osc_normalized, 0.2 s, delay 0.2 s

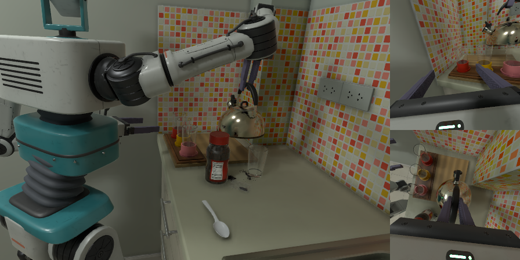R 557 -354 293, 18 18 -97, 73 -69 0, 21. L 437 26 98, 92 -36 -13, -36 -93 -1, 128. Base. Camera -403 -654 437, 84 45 -32, 48 -87 5

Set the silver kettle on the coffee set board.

[0.027, 0.088, -0.084, 0.010, -0.007, 0.230, 0.99, 0.000, 0.000, 0.000, 0.000, 0.000, 0.000, -1.00, 0.000, 0.000, 0.000]
